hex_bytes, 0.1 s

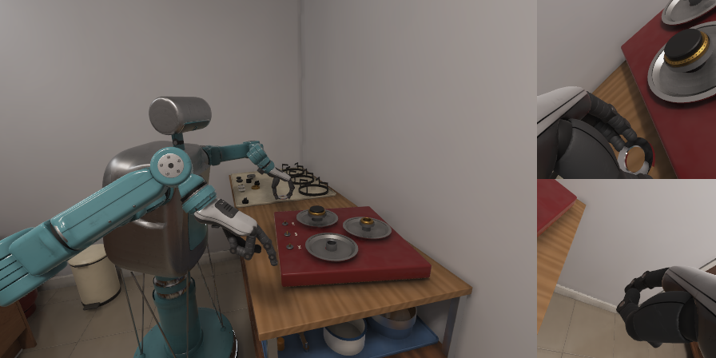R -69 296 421, 0 100 0, 97 0 -23, 0, tips 32 78 95, 29 110 121, 5 40 64. L 45 401 1057, 0 100 0, -98 0 -20, 39, tips 15 -19 125, 22 -73 126, 4 -72 125. Base. Camera 529, -1 29 96, 100 5 0

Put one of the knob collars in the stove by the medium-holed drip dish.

800800800800800800FFF8008008008008008008008008009167FE8038017F88F5C00800800800800800800800800800800800800
